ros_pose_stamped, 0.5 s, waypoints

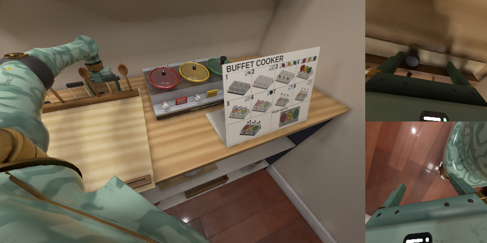R 83 -323 407, -26 0 -97, -1 100 0, 110. L 446 664 881, -7 -7 -99, 73 -69 0, 110. Base. Head 30 50. Camera 157 39 1309, 56 32 -77, 50 -87 0
right_pose: {position: {x: 0.0832, y: -0.3233, z: 0.4075}, orientation: {x: 0.004, y: -0.991, z: 0.000, w: 0.130}}
right_gripper: {position: 0.1100}
left_pose: {position: {x: 0.4457, y: 0.6638, z: 0.8806}, orientation: {x: 0.917, y: 0.395, z: -0.049, w: 0.019}}
left_gripper: {position: 0.1098}
base: {forward: 0.0000, left: 0.0000, turn_left: 0.000}
head: {pan: 0.525, tilt: 0.873}

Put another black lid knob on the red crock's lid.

right_pose: {position: {x: 0.0832, y: -0.3234, z: 0.4073}, orientation: {x: 0.004, y: -0.991, z: 0.000, w: 0.130}}
left_pose: {position: {x: 0.4457, y: 0.6637, z: 0.8761}, orientation: {x: 0.917, y: 0.395, z: -0.047, w: 0.019}}
left_gripper: {position: 0.0698}
base: {forward: -0.0001, left: 0.0000, turn_left: 0.000}
